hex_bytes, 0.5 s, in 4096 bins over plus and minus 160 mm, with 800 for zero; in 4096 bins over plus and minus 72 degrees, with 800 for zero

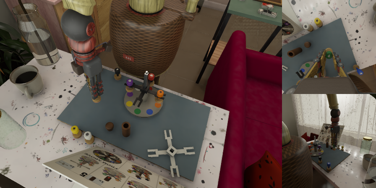R -150 554 421, -1 100 0, -71 -1 71, 24. Camera 680, 4 80 59, 100 -5 0

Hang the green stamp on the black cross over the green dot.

68C32F7BC7F97FA434D8B
